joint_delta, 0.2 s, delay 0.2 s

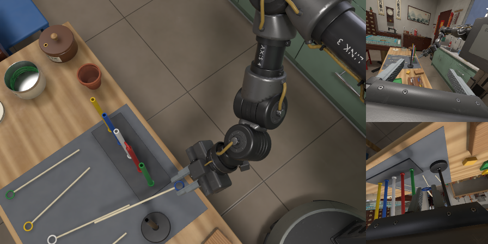R joints 26 92 -87 129 25 -42 81, 380 -504 123, 72 -12 -69, 16 99 0, 23. L joints 54 36 -37 95 -66 43 -133, 491 95 369, -28 -96 -7, -96 28 -2, 110. Torso joints 773. Camera 444 -370 952, -17 -30 -94, -84 53 -1

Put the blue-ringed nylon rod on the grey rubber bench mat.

R452392473383592529451495
